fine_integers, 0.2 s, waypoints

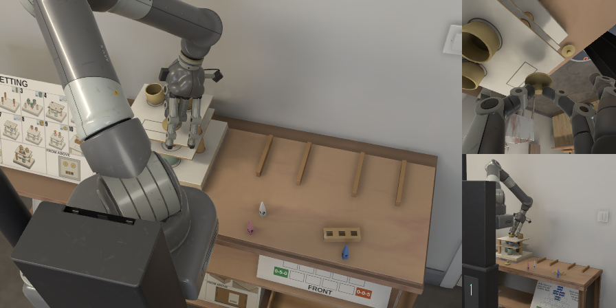R 489 135 267, -23 34 -91, -83 -55 1, 11, tips 0 -19 175, 30 94 176, 0 15 177, -30 96 176. Camera -404 -336 1302, 60 21 -77, 25 -97 -7
48869,13467,26747,-25545,13698,5480,1129,0,-1939,17535,3034,9436,17603,0,1519,17671,-3034,9567,17614

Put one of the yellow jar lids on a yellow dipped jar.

52908,16598,28136,-24896,14465,5357,0,0,-1061,17231,3034,9511,17616,0,365,17196,-3034,9549,17627
